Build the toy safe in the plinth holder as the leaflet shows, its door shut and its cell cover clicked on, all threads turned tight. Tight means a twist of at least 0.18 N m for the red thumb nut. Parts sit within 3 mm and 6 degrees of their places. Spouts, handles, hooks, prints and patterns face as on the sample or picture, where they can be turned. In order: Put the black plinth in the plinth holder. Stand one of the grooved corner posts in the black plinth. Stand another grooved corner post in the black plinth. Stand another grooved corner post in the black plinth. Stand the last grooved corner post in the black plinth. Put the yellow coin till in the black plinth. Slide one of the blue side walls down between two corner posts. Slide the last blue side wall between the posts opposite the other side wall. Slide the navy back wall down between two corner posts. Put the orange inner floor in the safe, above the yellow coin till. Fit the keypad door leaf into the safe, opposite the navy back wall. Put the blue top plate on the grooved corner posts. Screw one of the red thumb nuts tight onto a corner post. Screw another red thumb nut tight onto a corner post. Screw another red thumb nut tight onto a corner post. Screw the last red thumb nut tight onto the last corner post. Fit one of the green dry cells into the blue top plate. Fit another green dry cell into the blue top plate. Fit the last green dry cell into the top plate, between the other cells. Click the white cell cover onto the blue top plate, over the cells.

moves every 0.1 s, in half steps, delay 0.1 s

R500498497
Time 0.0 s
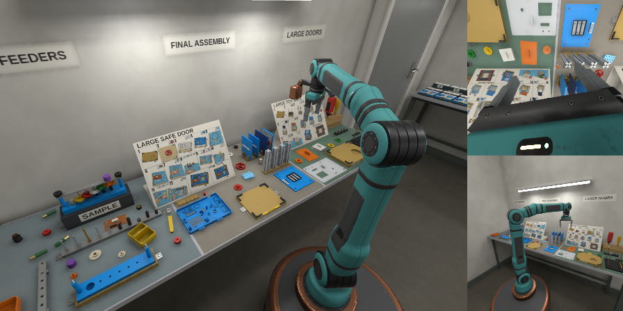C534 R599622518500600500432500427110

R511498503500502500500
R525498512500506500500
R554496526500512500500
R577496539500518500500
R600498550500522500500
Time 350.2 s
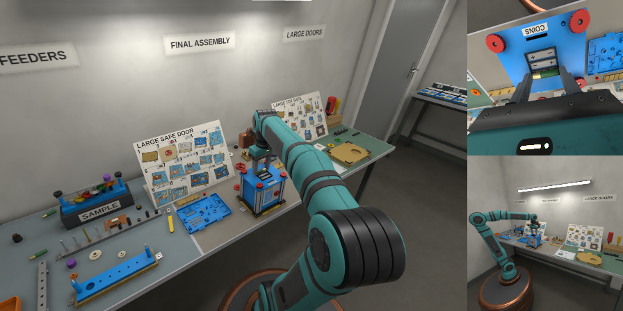C534 R531651445500600500417500445055

R500494497
R500488497
R500482497
R501478499
R501480499
hold
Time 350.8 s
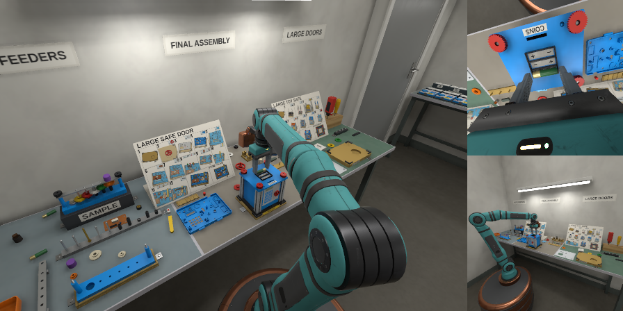C534 R531649445500600500417500445055

hold
hold
R501498499500500500460
R501498499500500500460
R501498499500500500460
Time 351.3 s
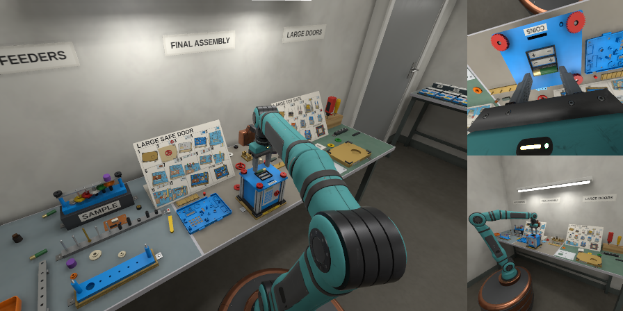C534 R531648445500600500417500445046

R501498499500500500475
hold
hold
R500500497
R500506497
R501514499
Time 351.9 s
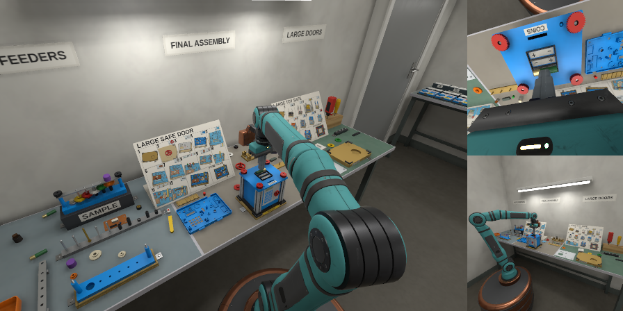C534 R531648445500600500417500445000

R501518499
R501520499
R501522499
R501526499
R501528499
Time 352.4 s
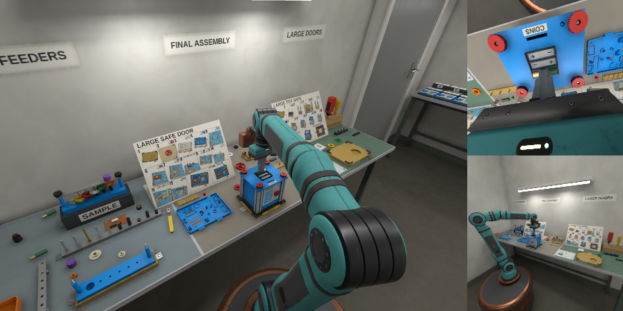C534 R531650445500600500417500445000

hold
hold
R501508499
R496488499
R470464495500494500500
R439444492501486501526
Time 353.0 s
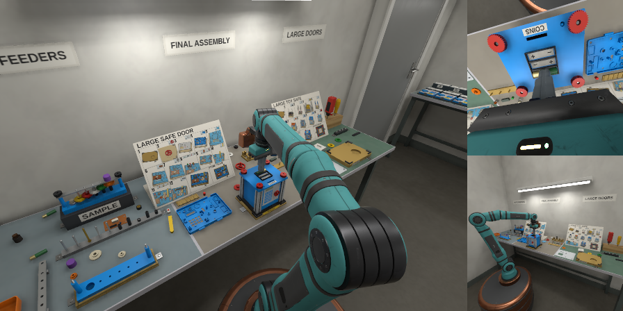C534 R530650445500600500417500445000

R407440488501478501500
R384454485501472501500
R369466483501468501500
R362476482501466504500
R359480482501466504500
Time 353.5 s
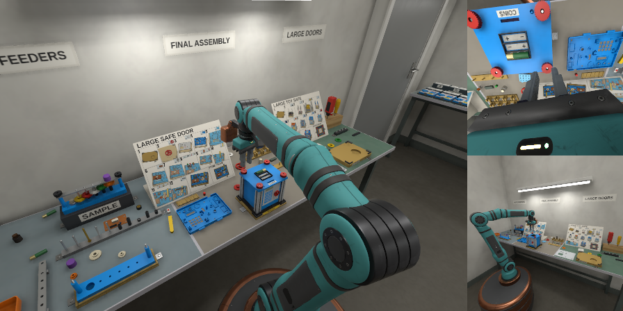C534 R509640442500600501428501431026

R356484482501466504500
R356486482503466503500
R356488482503466503500
R359490482501466504500
R357492483501466504500
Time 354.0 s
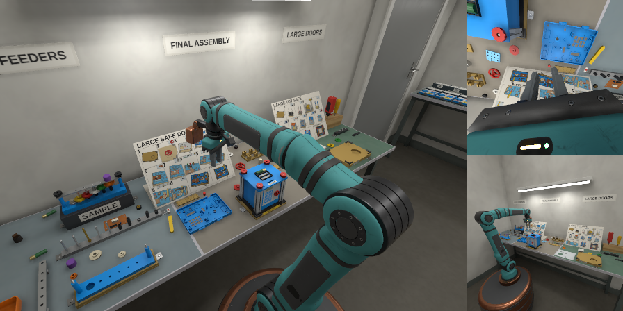C534 R478637439499600503447501415026

R357492483501466504500
R356494482503466503500
R356494482503466503500
R356494482503466503500
R357496483501466501500
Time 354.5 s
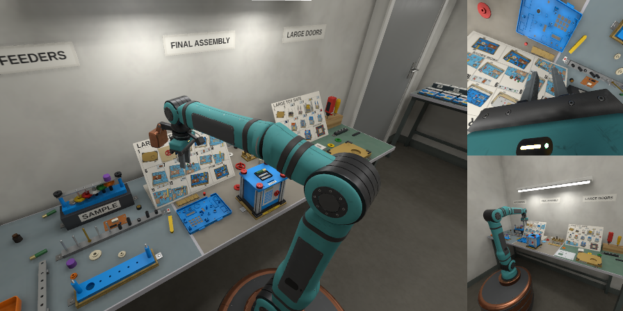C534 R448636435497600504470502405026

R359496482501466501500
R357498483503466503500
R357498483503466503500
R357498483503466503500
R357498483504466501500
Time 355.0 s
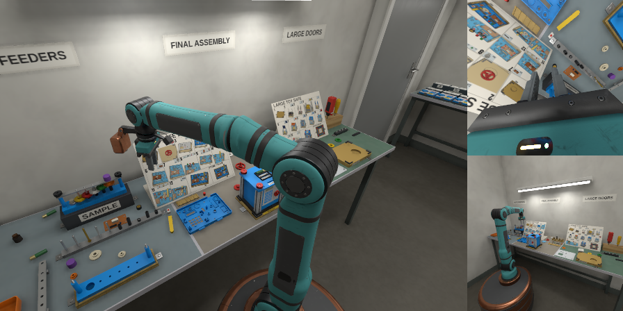C534 R418636431495600504495504400026

R357498483504468501500
R359498485504468501500
R359498485504466501500
R360498483503466500500
R360498483503466500500
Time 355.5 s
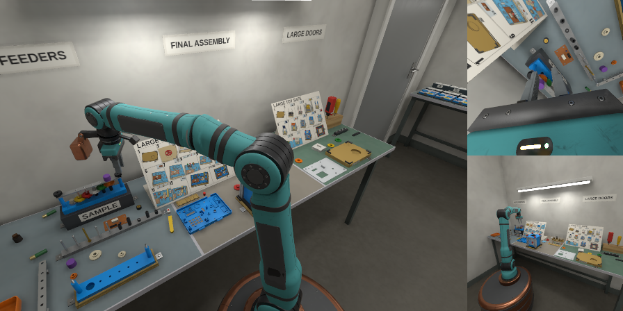C534 R387636427494600506520507402026

R360498483503466500500
R362498485503466503500
R360500483504466501500
R362504485504468501500
R362512485504468501500
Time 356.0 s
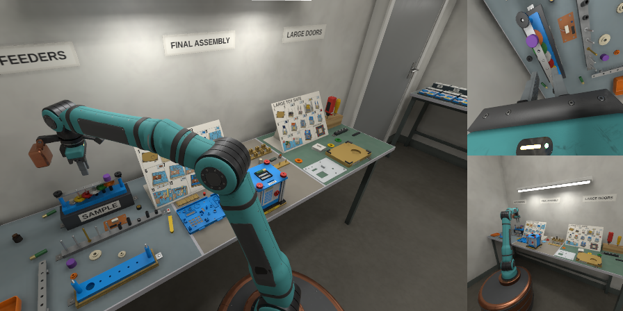C534 R360636424492599507541509409026

R363522486504468501500
R367532485504468501500
R371546486506468500500
R378558488504470499500
R388576486503472500500
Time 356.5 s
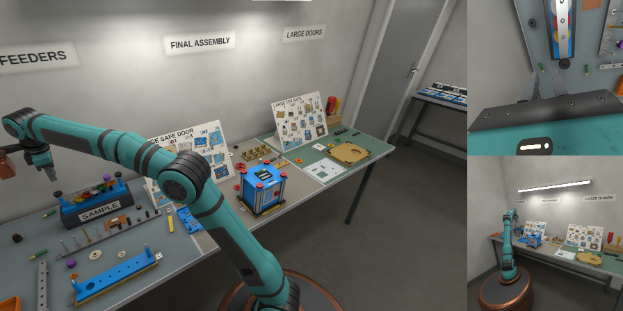C534 R327643420491599508563512424026

R401592488503476500500
R419608489504480501500
R436618492503484500500
R456624495501490501500
R473622498
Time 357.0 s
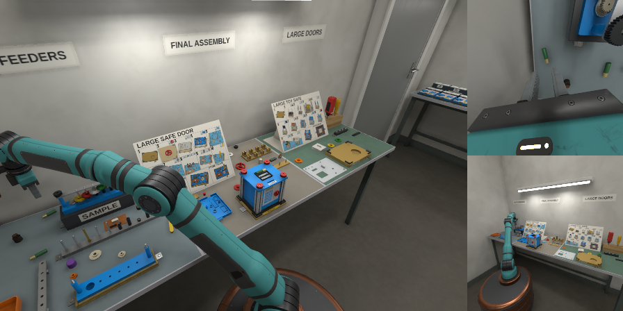C534 R308665417490599509575513435026

R487602498
R496578499500498500500
R501544499
hold
hold
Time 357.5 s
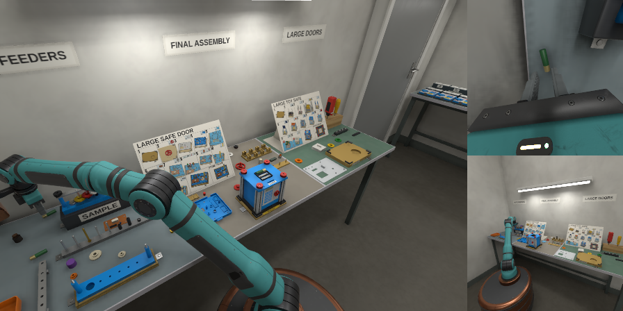C534 R305683417490599509576513436026

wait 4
R504496501
hold
hold
hold
R503510503
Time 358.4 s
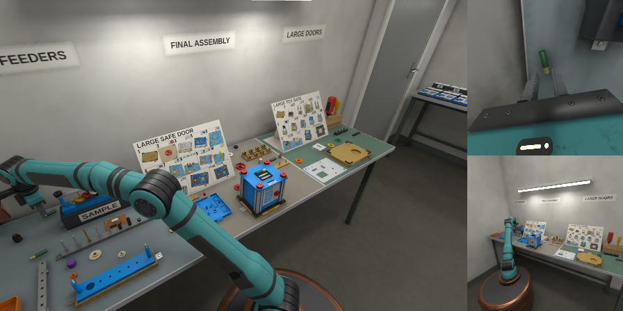C534 R306684417490599509576513436026

R501522504
R501530504
R501528501
R503516500
hold
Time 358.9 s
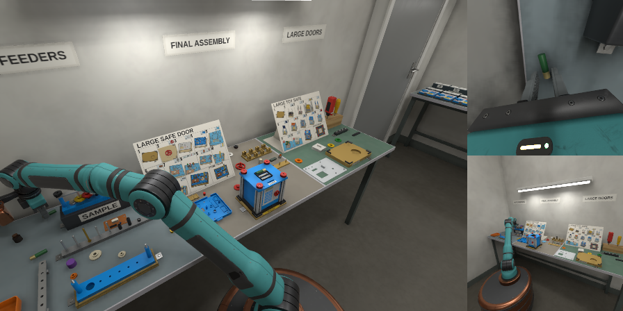C534 R305689418490599509576513436026

hold
hold
R503496500500500503474
hold
hold
R503496500500500500500
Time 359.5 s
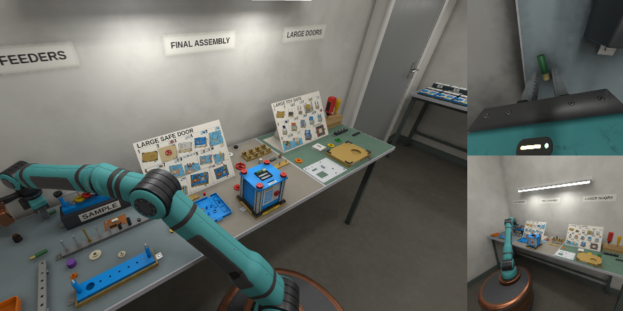C534 R306690418489599509576514436026

hold
hold
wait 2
R501478501
R503458500
R503428500
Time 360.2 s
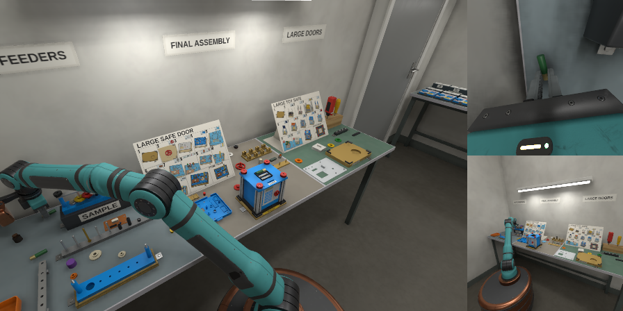C534 R305688418489599509576514436012

R508406500500502500500
R514384500500506500500
R525372503499510501500
R540366503499516501500
R555366505496522501500
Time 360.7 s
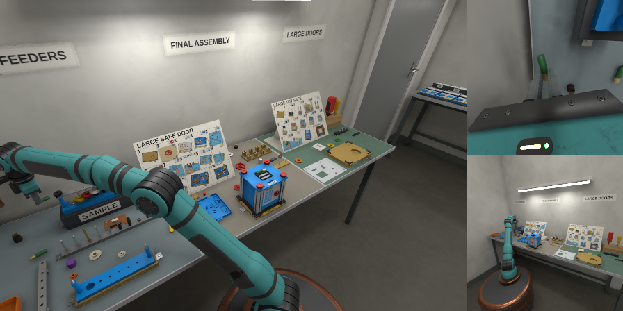C534 R309664418489599509572514432012

R574374503496530501500
R589386505496536501500
R602402507496542501500
R612418508494544503500
R616436510494546503500
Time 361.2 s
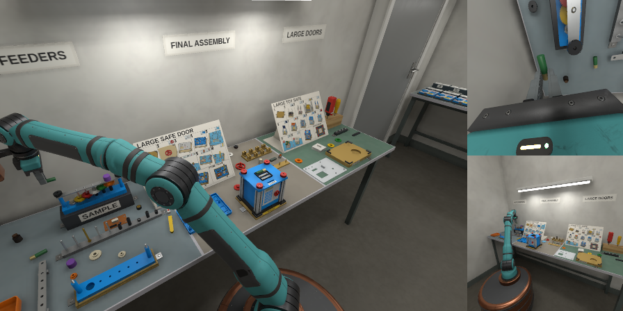C534 R327641420490599508552512415012

R619450510494548503500
R617462508494548503500
R617472508496548501500
R617480508496548501500
R617486508494548500500
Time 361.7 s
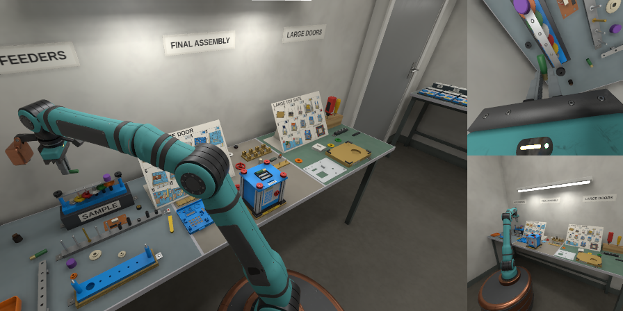C534 R352634422491599507519509402012

R617490508493548501500
R617494511494548503500
R617496508496548501500
R617496508496548501500
R617496508496548501500
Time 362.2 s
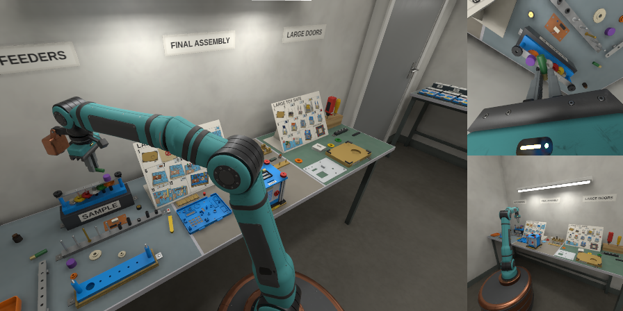C534 R374633424492599506486505401012

R617496508496548501500
R617496508496548501500
R617498508496548501500
R619498510494548500500
R619496510496548499500
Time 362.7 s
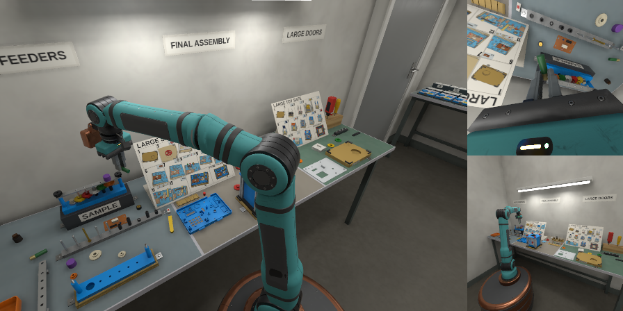C534 R398633426493600505452501412012

R616496510497548500500
R614496508497548500500
R617498508497548500500
R617498508497548500500
R617498508497546500500
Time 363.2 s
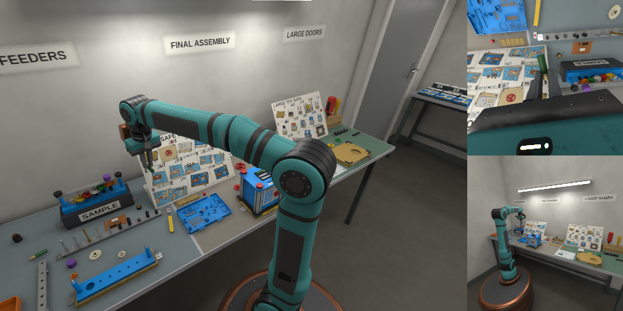C534 R423633429494600504424499435012

R617498508497548500500
R616498507496548499500
R616500507496548499500
R614500508497548500500
R614500508497548500500
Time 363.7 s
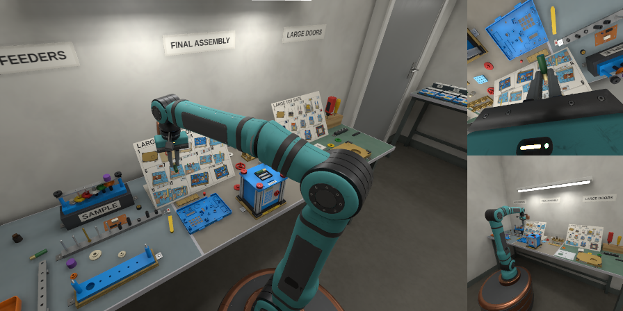C534 R447633431496600503406497466012

R614500508497548500500
R616500507499548499500
R617500508499548499500
R617502508497548497500
R616502510497548497500
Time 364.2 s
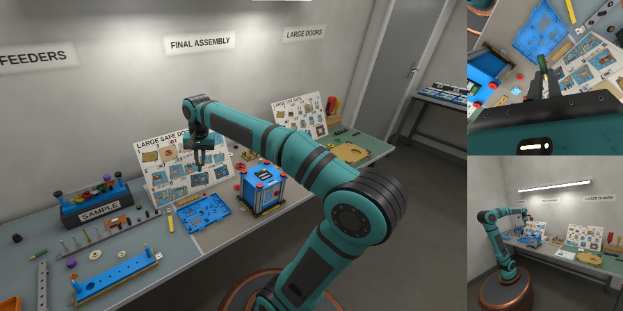C534 R472634433496600502400496501012

R614502508497548497500
R614504508499548499500
R616504507499548499500
R617506508499548499500
R617506508499548496500
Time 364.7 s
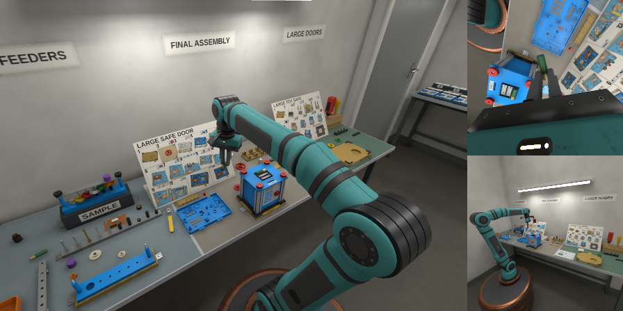C534 R496635435497600501407497537012

R616510510499548496500
R616510510499548496500
R617514508500548497500
R617518508500546497500
R614526508500546497500
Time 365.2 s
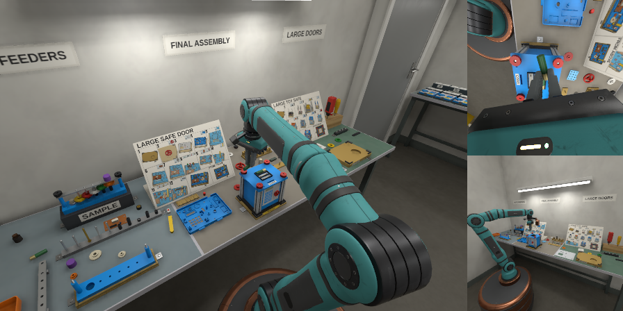C534 R521638438498600501426498567012

R606534508497544497500
R581542505497532497500
R551546503500520497500
R524534502
hold
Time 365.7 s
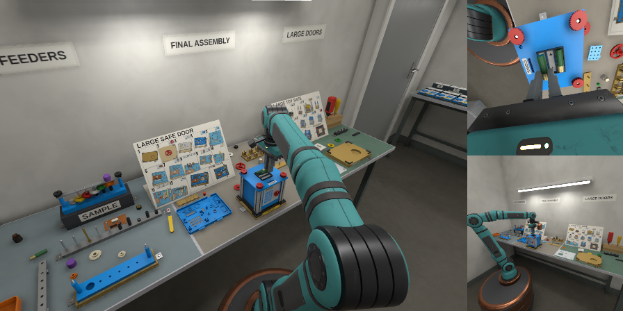C534 R538646439500600500445500584012

hold
R501500499
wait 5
R500500497
hold
hold
hold
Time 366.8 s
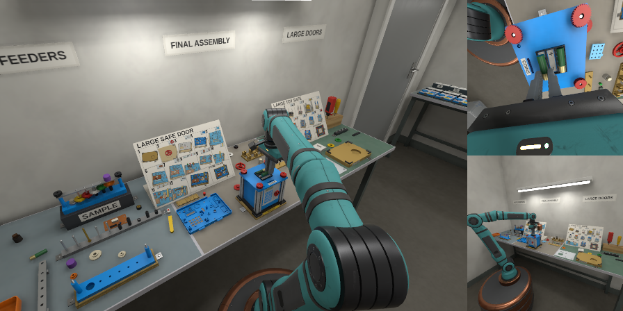C534 R538648439500600500445500584012

R500504500
R500510500
R500512500
R501510499
R500510497
R500508497
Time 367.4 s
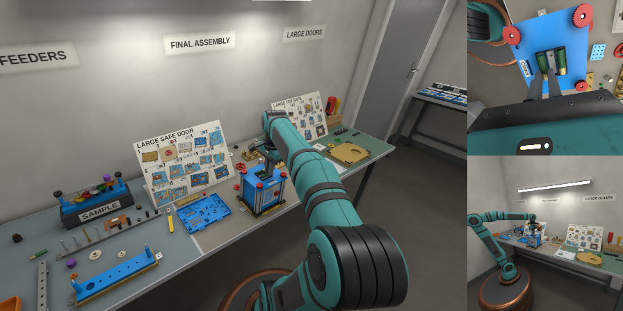C534 R538650439500600500445500584012

R501506499
R501502499
hold
hold
R501502499500500500510
R501502499500500500507
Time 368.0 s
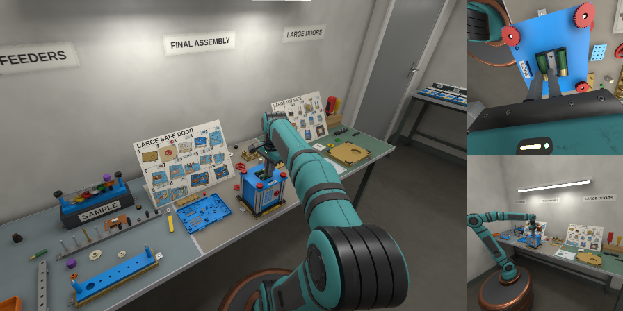C534 R538651439500600500445500584012

R501500499
hold
R501490499
R501480499
R496474496
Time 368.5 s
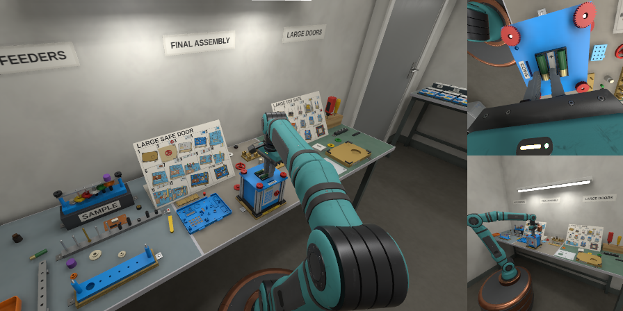C534 R538651439500600500445500584019

R486478489
R482486487
R487494490
hold
hold
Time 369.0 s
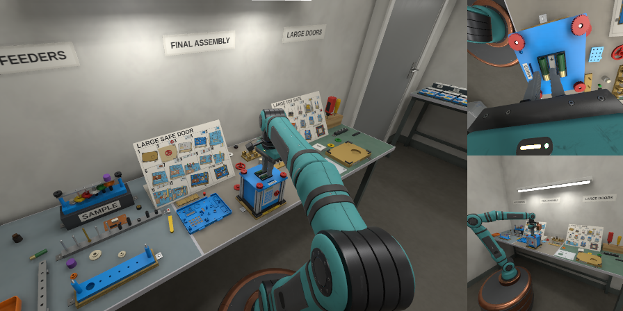C534 R536647438500600500445500584019

R501498499500500500481
hold
hold
hold
R500500497
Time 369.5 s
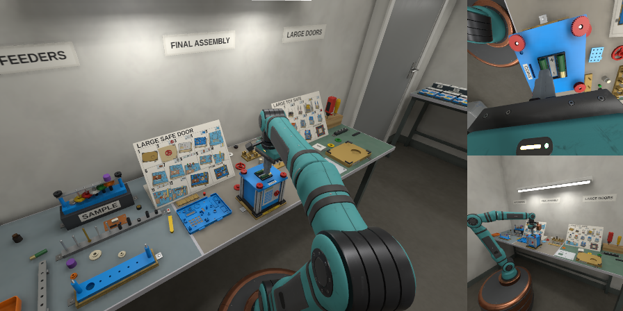C534 R536647437500600500445500584000

R500508497
R501514499
R501520499
R500522500
R501524499
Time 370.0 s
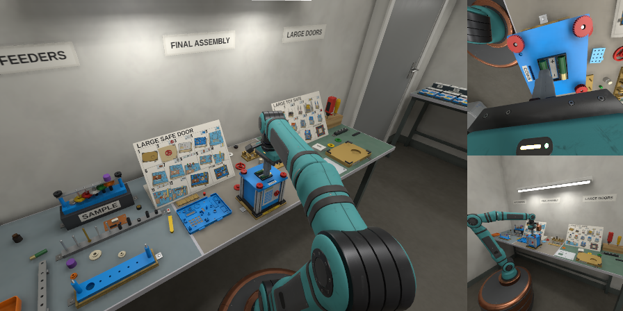C534 R536650437500600500445500584000

R501526499
R501526499
hold
R501528499
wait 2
R501508499
R497490497
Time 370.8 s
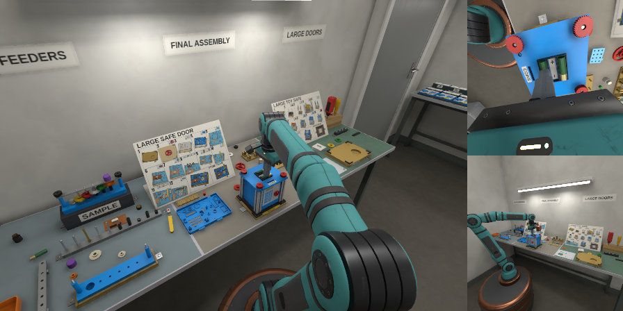C534 R536650437500600501445499584000

R470472490497494500500
R439458481500486500540
R407458471500476500540
R386468464500472500540
R373480459499468501525
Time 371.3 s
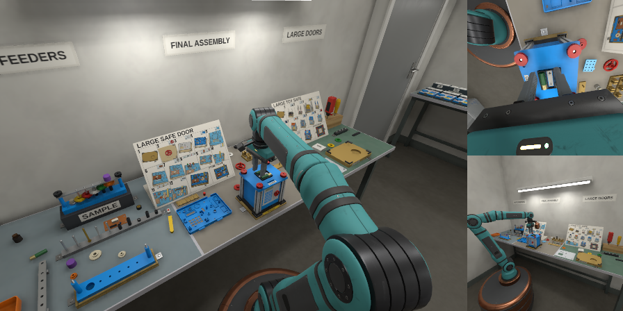C534 R525644434501600500438500579045

R369486458499468501500
R369488458500468503500
R367490459500468503500
R367490459500468503500
R366492458499468501500
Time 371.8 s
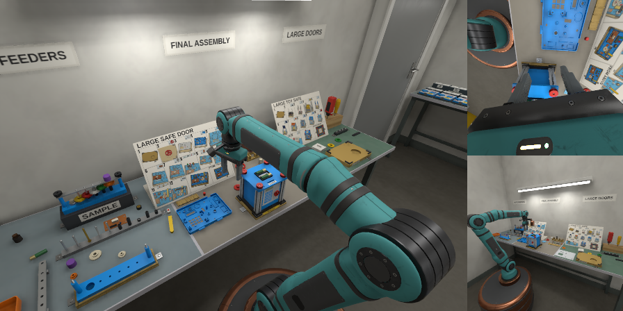C534 R497642425501600500422500562059

R366494458499468501500
R366494458499466501500
R366496458500468503500
R366496458500468503500
R366496458500468503500
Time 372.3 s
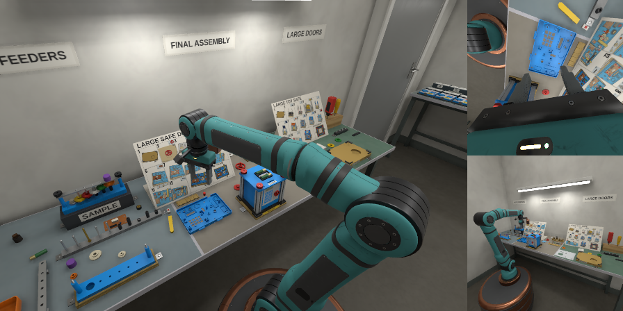C534 R469641417501600501409501542059

R367496459497468503500
R367496459497468503500
R367496459499468501500
R366498458499468501500
R366498458499466501500
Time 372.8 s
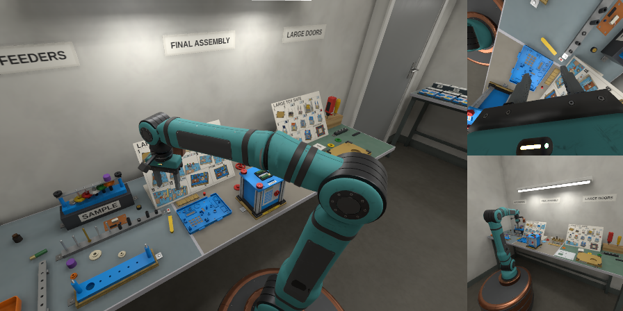C534 R440641408501600500402501519059

R366500458499466501500
R367500459500468503500
R367502459500468503500
R367504459499468501500
R366506461499468501500
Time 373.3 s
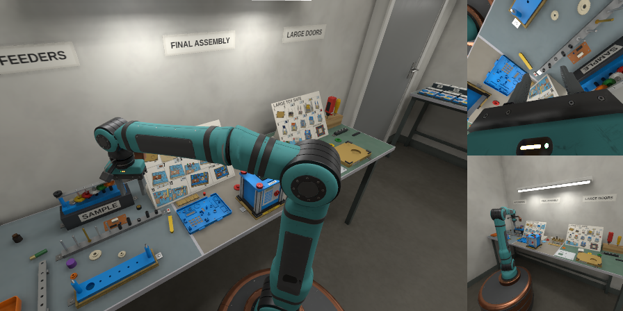C534 R409641398500600500400501493059

R366508461499468501500
R369512461499468501500
R370514459499468501500
R370518459499468501500
R372520461500468503500
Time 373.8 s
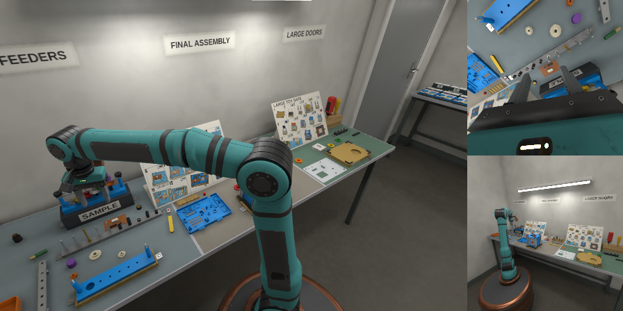C534 R384644390501600500404501471059

R372526461500468503500
R373530462500470503500
R374538464500470500500
R377544464500470500500
R383554464499472501500
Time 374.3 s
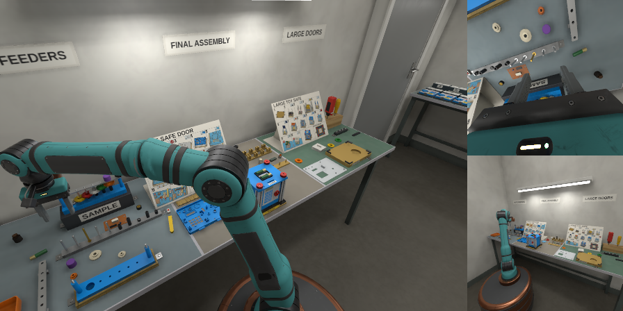C534 R356651381501600500413501450059

R390564465499474501500
R400578469499476501500
R411592472499478501500
R431604478500482503500
R451608484500488503500
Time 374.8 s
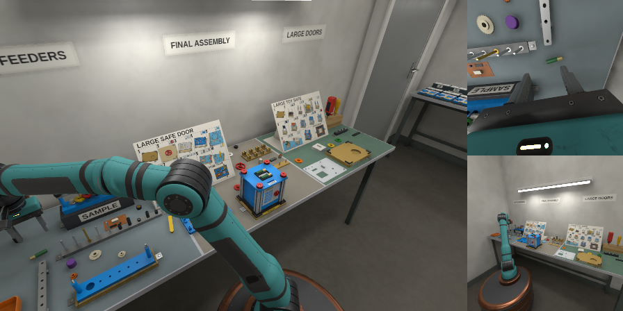C534 R333667374501600500424500435059

R475594491
R492572497500496500500
R500542500
hold
hold
